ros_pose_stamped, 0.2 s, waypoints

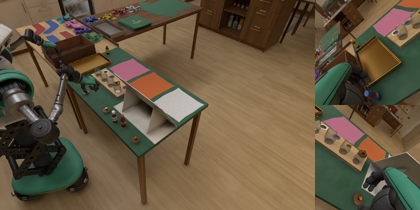R 411 -269 992, 0 0 -100, 100 0 0, 36, tips 15 21 124, 23 72 126, 6 72 125, -10 40 66, -22 40 59. L 404 272 992, 0 1 -100, -100 0 0, 41, tips 15 -19 124, 21 -75 125, 4 -75 125, -12 -76 122, -27 -78 110. Base. Camera 68 -1244 1792, 49 53 -69, 75 -67 2
right_pose: {position: {x: 0.4105, y: -0.2686, z: 0.9919}, orientation: {x: 0.708, y: 0.706, z: 0.002, w: 0.001}}
right_gripper: {position: 0.0357}
right_thumb: {thumb_x: 0.0151, thumb_y: 0.0212, thumb_z: 0.1245}
right_index: {index_x: 0.0234, index_y: 0.0717, index_z: 0.1256}
right_middle: {middle_x: 0.0062, middle_y: 0.0720, middle_z: 0.1249}
right_ring: {ring_x: -0.0097, ring_y: 0.0402, ring_z: 0.0659}
right_little: {little_x: -0.0215, little_y: 0.0396, little_z: 0.0592}
left_pose: {position: {x: 0.4037, y: 0.2720, z: 0.9919}, orientation: {x: -0.707, y: 0.707, z: 0.003, w: 0.004}}
left_gripper: {position: 0.0414}
left_thumb: {thumb_x: 0.0148, thumb_y: -0.0187, thumb_z: 0.1245}
left_index: {index_x: 0.0209, index_y: -0.0749, index_z: 0.1254}
left_middle: {middle_x: 0.0042, middle_y: -0.0753, middle_z: 0.1251}
left_ring: {ring_x: -0.0123, ring_y: -0.0758, ring_z: 0.1217}
left_little: {little_x: -0.0274, little_y: -0.0777, little_z: 0.1095}
base: {forward: 0.0000, left: 0.0000, turn_left: 0.000}

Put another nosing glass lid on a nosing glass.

right_pose: {position: {x: 0.4103, y: -0.2697, z: 0.9916}, orientation: {x: 0.708, y: 0.707, z: 0.003, w: 0.001}}
right_gripper: {position: 0.0360}
right_thumb: {thumb_x: 0.0152, thumb_y: 0.0213, thumb_z: 0.1245}
right_index: {index_x: 0.0234, index_y: 0.0719, index_z: 0.1256}
right_ring: {ring_x: -0.0098, ring_y: 0.0402, ring_z: 0.0652}
right_little: {little_x: -0.0215, little_y: 0.0396, little_z: 0.0591}
left_pose: {position: {x: 0.4034, y: 0.2707, z: 0.9924}, orientation: {x: -0.707, y: 0.707, z: 0.004, w: 0.004}}
left_gripper: {position: 0.0416}
left_thumb: {thumb_x: 0.0155, thumb_y: -0.0181, thumb_z: 0.1242}
left_index: {index_x: 0.0209, index_y: -0.0742, index_z: 0.1255}
left_middle: {middle_x: 0.0041, middle_y: -0.0752, middle_z: 0.1251}
left_ring: {ring_x: -0.0124, ring_y: -0.0760, ring_z: 0.1216}
left_little: {little_x: -0.0274, little_y: -0.0776, little_z: 0.1095}
base: {forward: -0.0001, left: 0.0173, turn_left: 0.000}
